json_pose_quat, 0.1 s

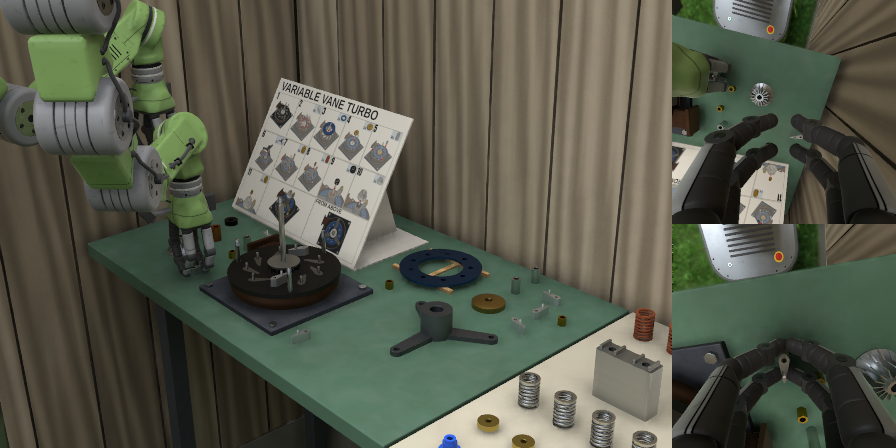R 392 117 17, 1 0 -100, 11 99 0, 0, tips 18 -4 147, 18 8 146, -18 9 147, -18 -9 147. L 425 284 187, 0 0 -100, -21 98 0, 13, tips 18 14 147, 18 -15 147, -18 -14 146, -18 14 147. Base. Camera -365 -1290 773, 56 72 -40, 78 -62 -3
{"right": {"position": [0.392, 0.117, 0.017], "rotation": [0.003, 0.057, 0.998, 0.001], "gripper": 0.000, "thumb": [0.018, -0.004, 0.147], "index": [0.018, 0.008, 0.146], "middle": [-0.018, 0.009, 0.147], "ring": [-0.018, -0.009, 0.147]}, "left": {"position": [0.425, 0.284, 0.187], "rotation": [0.002, -0.103, 0.995, -0.002], "gripper": 0.013, "thumb": [0.018, 0.014, 0.147], "index": [0.018, -0.015, 0.147], "middle": [-0.018, -0.014, 0.146], "ring": [-0.018, 0.014, 0.147]}, "base": [0.000, 0.000, 0.000]}

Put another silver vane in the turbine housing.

{"right": {"position": [0.388, 0.112, 0.034], "rotation": [0.002, 0.077, 0.997, 0.000], "thumb": [0.018, 0.000, 0.145], "index": [0.018, 0.003, 0.144], "middle": [-0.018, 0.002, 0.144], "ring": [-0.018, -0.002, 0.144]}, "left": {"thumb": [0.018, 0.015, 0.146], "index": [0.018, -0.014, 0.147], "middle": [-0.018, -0.014, 0.147]}}
